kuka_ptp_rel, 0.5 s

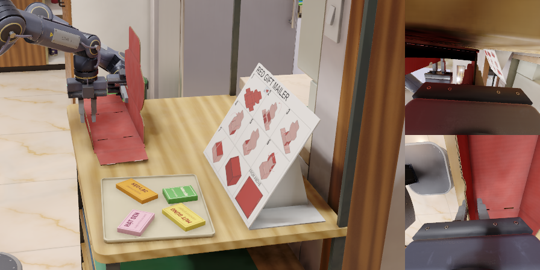R joints -14 38 16 90 -30 67 -48, 474 -50 56, 0 0 -100, 100 2 0, 22. L joints 17 60 7 61 51 80 60, 614 107 52, 2 -98 -21, 100 3 -1, 2. Torso joints 384. Base. Camera 358 -1928 816, 22 89 -40, 97 -23 3

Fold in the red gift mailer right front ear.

R: PTP_REL {A1 -0.19, A2 -6.34, A3 0.89, A4 0.66, A5 2.59, A6 5.34, A7 0.26}
R: GRIP(0.0)
L: PTP_REL {A1 0.09, A2 0.24, A3 -0.01, A4 -0.09, A5 -0.04, A6 -0.01, A7 -0.19}
L: GRIP(0.2)
